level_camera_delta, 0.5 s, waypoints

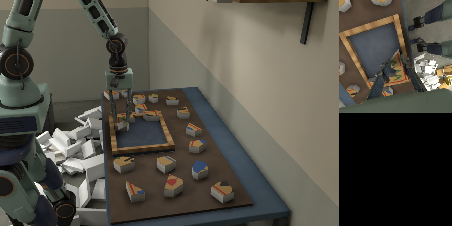R -178 576 1141, 0 100 0, -98 0 -20, 35. Base. Camera 683, 1 44 90, 100 -1 0

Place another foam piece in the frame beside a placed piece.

R501523498500500500497 B500500500
